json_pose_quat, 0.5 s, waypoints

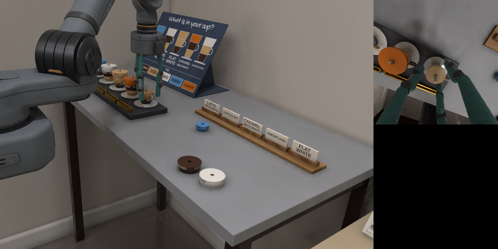R 553 272 61, 0 1 -100, 93 -37 0, 64. Base. Camera -19 -727 444, 55 74 -39, 81 -58 5
{"arm": {"position": [0.553, 0.272, 0.061], "rotation": [0.003, -0.829, -0.560, -0.001], "gripper": 0.064}, "base": [0.000, 0.000, 0.000]}

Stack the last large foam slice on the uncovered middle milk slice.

{"arm": {"position": [0.552, 0.265, 0.085], "rotation": [0.003, -0.826, -0.563, -0.002]}}
